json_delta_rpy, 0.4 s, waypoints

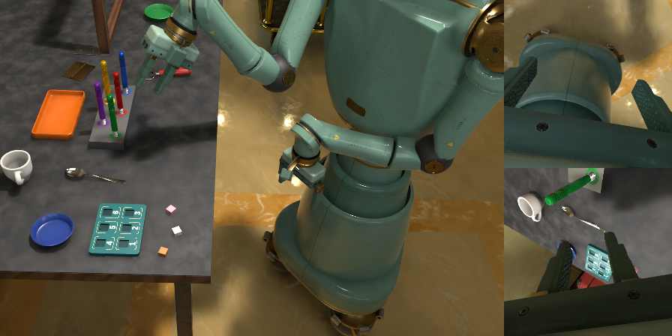R 560 -268 983, 56 -9 -82, -78 27 -57, 38. L 284 -22 665, 0 0 -100, 0 -100 0, 110. Camera 1046 564 1712, -49 -50 -72, -76 65 7

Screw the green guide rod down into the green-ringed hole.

{"done": true}
